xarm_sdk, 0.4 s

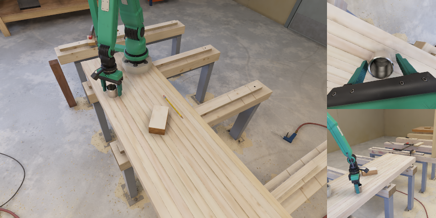R 272 -31 651, 9 -1 -100, -11 -99 0, 76. Camera 907 377 1333, -65 -14 -75, -26 97 4
arm.set_servo_cartesian([272.3, -31.3, 651.4, 180.0, -5.0, -6.5])
arm.set_gripper_position(585)

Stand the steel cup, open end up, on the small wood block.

arm.set_servo_cartesian([272.2, -31.3, 651.0, 180.0, -5.1, -6.5])
arm.set_gripper_position(276)
